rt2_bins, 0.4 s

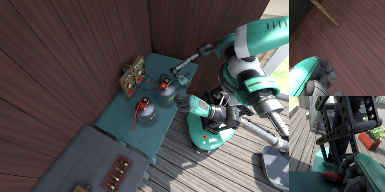R 279 -270 757, -34 -28 -90, -63 77 -1, 15, tips 17 26 106, 17 68 107, 7 43 74, -10 40 66, -21 39 60. L 497 336 1339, 78 -27 -57, -53 19 -82, 14, tips 17 -27 106, 17 -68 107, 7 -44 74, -10 -40 66, -22 -39 59. Base. Camera 581 677 1898, 10 -58 -81, -99 -1 -11

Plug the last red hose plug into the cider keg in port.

0 128 128 128 128 128 128 191 127 122 129 128 134 129 128 128 128 128 128 128 128 128 128 128 128 128 128 128 128 218 128 128 128 128 128 128 128 128 128 128 128 128 128 128 128 128 128 128
